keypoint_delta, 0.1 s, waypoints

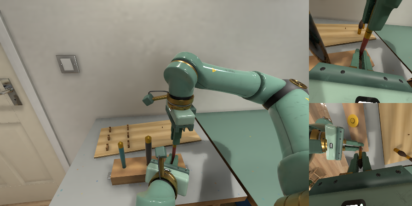R 65 281 305, -1 100 1, -15 -1 99, 12. L 65 371 304, 31 35 88, 94 0 -33, 9. Base. Head -38 27. Camera 1256, 0 46 89, 100 0 0

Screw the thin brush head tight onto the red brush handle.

R500500500480501508520501491 L499500501493500502509500496 B500500500 E505501
